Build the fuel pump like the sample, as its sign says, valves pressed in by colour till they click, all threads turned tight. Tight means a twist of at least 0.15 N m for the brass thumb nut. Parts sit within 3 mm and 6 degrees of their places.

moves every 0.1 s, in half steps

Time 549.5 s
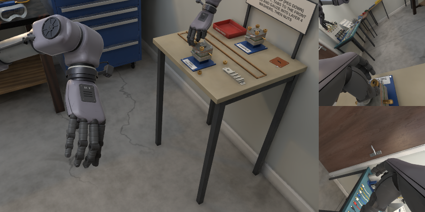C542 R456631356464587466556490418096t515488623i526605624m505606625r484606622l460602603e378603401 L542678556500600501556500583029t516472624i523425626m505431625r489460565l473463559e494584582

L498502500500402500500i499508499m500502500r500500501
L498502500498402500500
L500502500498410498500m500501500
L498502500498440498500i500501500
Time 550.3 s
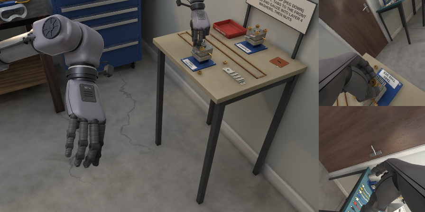C542 R456631356464587466556490418096t515488623i526605624m505606625r484606622l460602603e378603402 L542678556500600500482500598024t516472624i522433625m505434625r489460566l473463559e487571594

L500502498500504500500t499497500i500505500m500504500
L498502498500512500500m500504500
L498502500500522500500t500497500i500505500m500505500
L500500502500536500500t500497500i500505500m500505500
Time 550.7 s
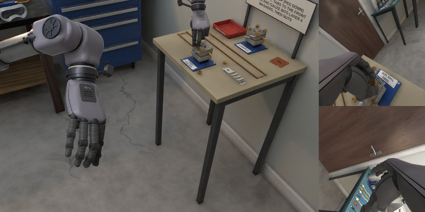C542 R456631356464587466556490418096t515488623i526605624m505606625r484606622l460602603e378603402 L541679556500600500490500600017t515470624i522438625m505438625r489460566l473463559e487572593

L502500502500550500500t500497500i500505500m500505500
L502500502500556500500t500501500i500505500m500499500
L500500502500558500500t501492498i500505498m500505498
L500500502502558500500t503470488i499515494m500514493r500500498l500499498
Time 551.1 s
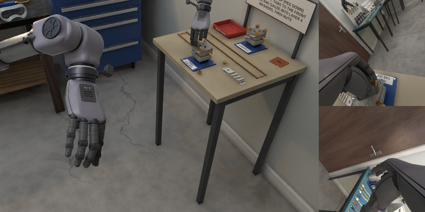C542 R456631356464587465556490418096t515488623i526605624m505606625r484606622l460602603e378603402 L541679556500600499533500594013t516469624i521441626m505440625r489460566l473463559e491578588

L502500502502554502500t506454474i498524488m500523487r500500497l500500497
L504498500500534502500t506451468i498527486m500525485
L502498498500514500500i498527486m500527484r500500497l500500498
Lt501455470m500527483r500500497l500500498
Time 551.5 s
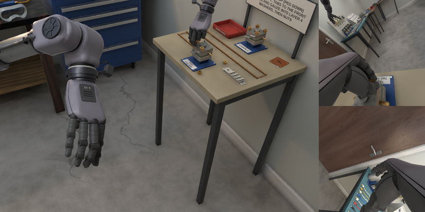C542 R456631356464587466556490418096t515488623i526605624m505606625r484606622l460602603e378603402 L541679556500600500552500585005t521463623i521445624m505441625r489460562l473462556e493583583

Ll500500498
Lt500465480i498519490m500521488
L504498498t499487495i499507497m500507497r500500501l500500501
L506496498t500500499i500499500m500499500
L506494500
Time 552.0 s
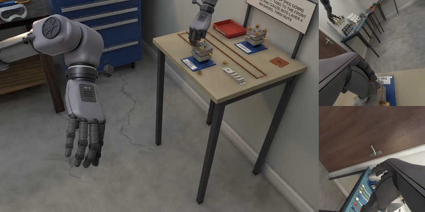C542 R456631356464587466556490418096t515488623i526605624m505606625r484606622l460602603e378603402 L541679556500600500552500585007t521464623i521444625m505442625r489460561l473463555e493583583

L504494500t499500500i500500499m500499500
L504494500500498500500i500500499m500499500
L504494500500494500500t499501500i500499500m500498500
L502496500500488500500t497505500i501494500m500494499r500500502l500500501
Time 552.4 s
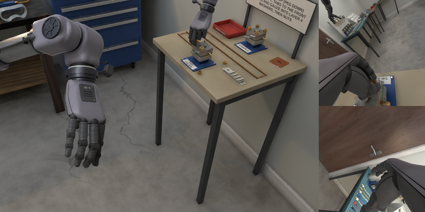C542 R456631356464587466556490418096t515488623i526605624m505606625r484606622l460602603e378603402 L542678556500600500551500586012t522467623i522440625m505438625r489460562l473463556e493582583

L502498498500478500500t495507500i501492500r500500503l500500502
L502500498500454500500t493507501i501492500m500497500r500500503l500500503
L500502498500428500500t496503501i500497501r500500502
L498502502500414500500t498500501
